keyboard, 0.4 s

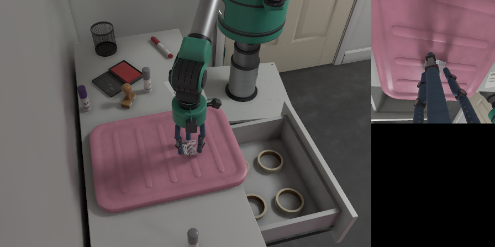R 2 975 765, 0 100 0, -91 0 42, 55. Camera 1952, -1 75 66, 100 1 0

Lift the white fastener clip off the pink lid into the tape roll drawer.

> d71 r28 s1 k1 l1 x1
